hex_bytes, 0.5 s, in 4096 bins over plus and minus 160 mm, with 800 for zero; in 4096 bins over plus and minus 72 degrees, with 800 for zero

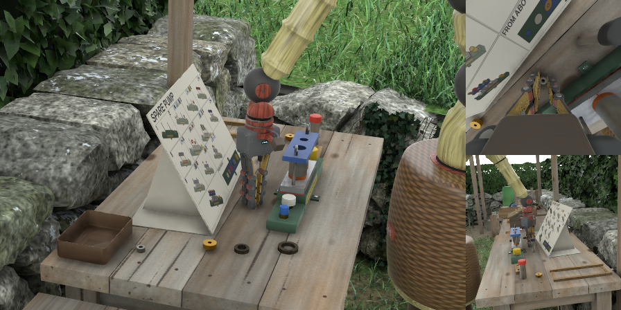R 87 783 1665, -1 100 0, 84 0 55, 15. Base. Camera 804, 2 38 93, 100 -5 0

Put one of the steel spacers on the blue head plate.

80980546B800800800FF1800800800
